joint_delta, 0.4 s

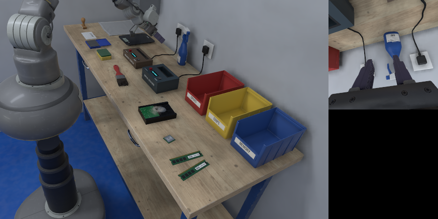R joints -53 54 -41 96 6 0 40, 667 200 1091, 73 -10 -67, 14 99 0, 43. Torso joints 273. Camera -19 -933 1611, 45 66 -60, 86 -50 10

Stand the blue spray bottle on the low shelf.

R460785282204640643672500
